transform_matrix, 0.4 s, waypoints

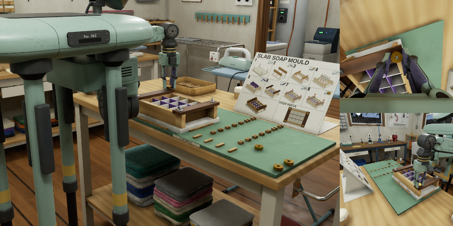R 688 194 964, 0 0 -100, 92 -39 0, 27. Base. Camera -531 -917 1354, 71 64 -31, 67 -74 1
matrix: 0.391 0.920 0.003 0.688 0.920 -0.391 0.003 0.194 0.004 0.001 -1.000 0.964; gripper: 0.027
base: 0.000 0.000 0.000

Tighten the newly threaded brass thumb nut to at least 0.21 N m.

matrix: 0.981 0.195 0.005 0.688 0.195 -0.981 0.000 0.193 0.005 0.001 -1.000 0.964; gripper: 0.000
